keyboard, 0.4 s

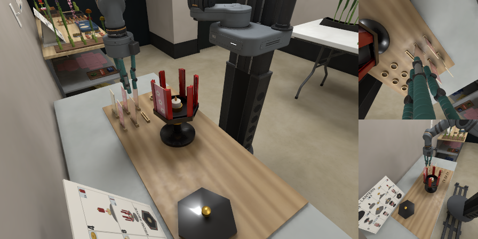R -209 391 688, 1 100 0, -83 1 -55, 26. Base. Camera 594, -2 63 77, 100 3 0

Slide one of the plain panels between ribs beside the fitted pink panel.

> a13 f35 w12 e1
